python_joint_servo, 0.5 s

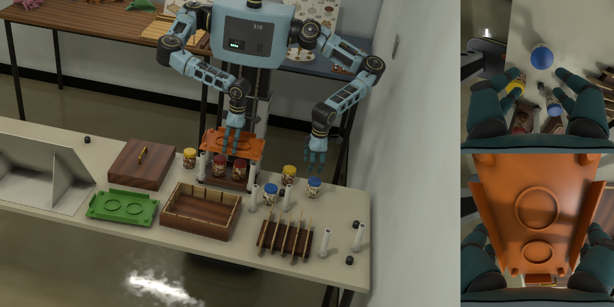R joints 81 9 -99 87 82 -80 80, 426 39 180, 0 -1 -100, 100 0 0, 112, tips 19 -77 124, 19 79 123, -19 78 123, -19 -77 124. L joints 44 72 -64 108 -108 77 51, 415 345 140, 0 -1 -100, 96 29 0, 53, tips 19 35 131, 19 -35 131, -19 -34 131, -19 35 131. Torso joints 799. Base. Camera 2051 293 1247, -82 -13 -56, -22 97 9
right.servo_j([1.419, 0.153, -1.726, 1.516, 1.426, -1.390, 1.388])
right.gripper.move(0.112)
right.move_thumb(0.019, -0.077, 0.124)
right.move_index(0.019, 0.079, 0.123)
right.move_middle(-0.019, 0.078, 0.123)
right.move_ring(-0.019, -0.077, 0.124)
left.servo_j([0.769, 1.261, -1.110, 1.882, -1.880, 1.339, 0.894])
left.gripper.move(0.053)
left.move_thumb(0.019, 0.035, 0.131)
left.move_index(0.019, -0.035, 0.131)
left.move_middle(-0.019, -0.034, 0.131)
left.move_ring(-0.019, 0.035, 0.131)
torso.move(0.799)
base.move(0.000, 0.000, 0.000)

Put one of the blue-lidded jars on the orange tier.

right.servo_j([1.419, 0.156, -1.726, 1.521, 1.423, -1.386, 1.388])
right.move_thumb(0.019, -0.054, 0.132)
right.move_index(0.019, 0.045, 0.134)
right.move_middle(-0.019, 0.030, 0.134)
right.move_ring(-0.019, -0.045, 0.134)
left.servo_j([0.733, 1.269, -1.123, 1.803, -1.885, 1.269, 0.821])
left.gripper.move(0.054)
left.move_middle(-0.019, -0.035, 0.131)
